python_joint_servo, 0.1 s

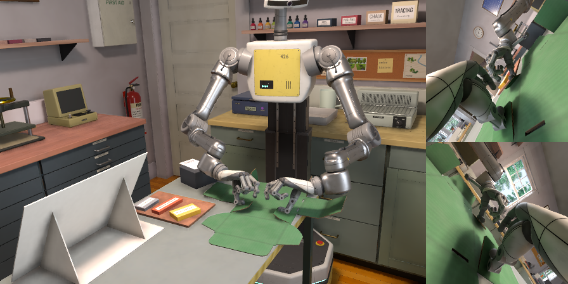R joints 34 23 -44 83 95 -23 -78, 681 56 38, 48 52 -70, 4 79 62, 25, tips 15 23 122, 17 81 123, 7 47 80, -11 44 72. L joints 26 29 -16 77 107 -56 -97, 684 146 37, 44 -56 -70, 1 79 -61, 24, tips 15 -24 122, 17 -81 124, 7 -47 80, -11 -43 72. Torso joints 802. Base. Camera 1818 476 637, -86 -42 -30, -42 91 -5
right.servo_j([0.600, 0.398, -0.774, 1.455, 1.660, -0.398, -1.363])
right.gripper.move(0.025)
right.move_thumb(0.015, 0.023, 0.122)
right.move_index(0.017, 0.081, 0.123)
right.move_middle(0.007, 0.047, 0.080)
right.move_ring(-0.011, 0.044, 0.072)
left.servo_j([0.450, 0.505, -0.284, 1.351, 1.874, -0.981, -1.701])
left.gripper.move(0.024)
left.move_thumb(0.015, -0.024, 0.122)
left.move_index(0.017, -0.081, 0.124)
left.move_middle(0.007, -0.047, 0.080)
left.move_ring(-0.011, -0.043, 0.072)
torso.move(0.802)
base.move(0.000, 0.000, 0.000)

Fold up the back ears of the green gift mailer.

right.servo_j([0.580, 0.360, -0.726, 1.403, 1.732, -0.435, -1.485])
right.move_middle(0.007, 0.046, 0.080)
left.servo_j([0.451, 0.480, -0.271, 1.295, 1.909, -0.997, -1.768])
left.gripper.move(0.025)
left.move_thumb(0.015, -0.023, 0.123)
left.move_index(0.017, -0.082, 0.124)
left.move_middle(0.007, -0.047, 0.081)
